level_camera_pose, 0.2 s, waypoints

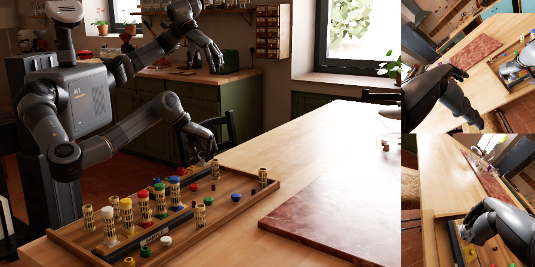R -15 484 1278, 2 100 0, 100 -2 5, 13, tips 17 31 123, 25 60 125, 6 60 124, -13 42 59. L -5 214 1463, 0 100 0, -80 0 59, 96, tips 17 13 122, 29 -106 123, 6 -107 125, -18 -107 121. Camera 549, -1 30 95, 100 4 0
R496621570502600500600498505013t500500500i500500500m500500500r500500500 L499553616500600500420500559096t500500500i500500500m500500500r500500500

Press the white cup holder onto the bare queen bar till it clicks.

R496624569500600500600500505000t501504499i500498499m500496499 L499554615500600500420500559096
